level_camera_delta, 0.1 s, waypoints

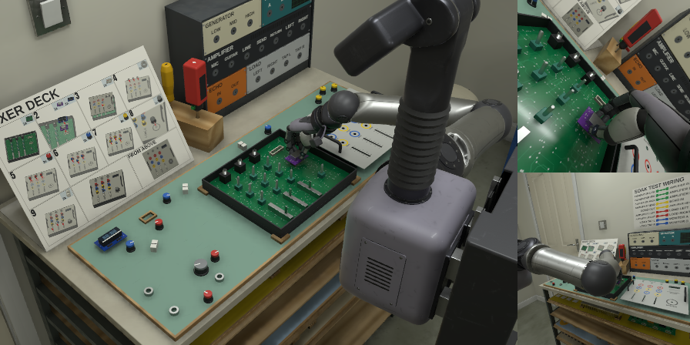R 91 915 1181, -6 100 1, -73 -6 68, 13, tips 13 27 105, 18 52 106, 4 53 105, -10 46 103. Base. Camera 970, 0 64 77, 100 0 0

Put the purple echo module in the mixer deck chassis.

R502516500500500500487t502517494i499489496m500496498r500500500 B501501500
